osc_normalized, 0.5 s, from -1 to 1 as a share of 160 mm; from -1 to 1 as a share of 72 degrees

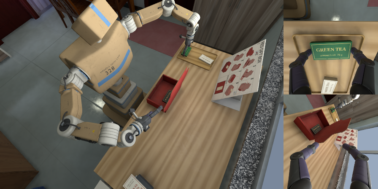R 513 -157 286, 8 86 -50, 48 40 78, 66, tips 0 -41 146, 0 41 147. L 404 560 22, 0 0 -100, -5 100 0, 106, tips 0 63 146, 0 -60 147. Base. Camera 646 -367 962, -32 33 -89, 83 55 -10

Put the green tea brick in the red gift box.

[0.000, 0.000, 0.000, 0.000, 0.000, 0.000, -0.04, 0.000, 0.000, 0.000, 0.000, 0.000, 0.000, -0.002, -0.003, 0.079, 0.000, 0.000, 0.000, -0.40, 0.000, -0.160, -0.016, 0.000, 0.215, -0.053, 0.000, 0.000, 0.000]
